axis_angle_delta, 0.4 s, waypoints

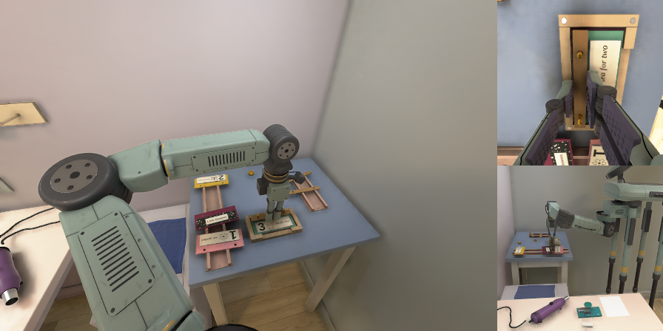R 580 -170 43, 0 0 -100, -100 0 0, 15. Base. Camera 241 -20 499, 78 -18 -60, -23 -97 0

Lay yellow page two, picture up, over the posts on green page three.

position: 0.0 0.0 -0.2; gripper: 3.0
